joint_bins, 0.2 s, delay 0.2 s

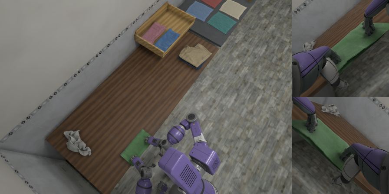R joints 82 52 -91 134 14 -76 81, 407 -103 23, 6 1 -100, 98 18 6, 66, tips 15 6 124, 20 87 125, 4 88 126, -12 88 122. L joints 40 33 -45 133 5 -86 46, 405 79 23, 6 -1 -100, -98 17 -6, 67, tips 15 -6 124, 21 -87 125, 4 -88 125, -13 -88 122. Torso joints 418. Base. Camera 312 140 1583, 24 -33 -91, -79 -62 2

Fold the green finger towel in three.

113 131 115 129 72 130 145 173 128 128 128 128 128 128 128 128 128 128 128 128 108 135 122 130 86 161 142 176 128 128 128 128 128 128 128 128 128 128 128 128 129 128 128 128
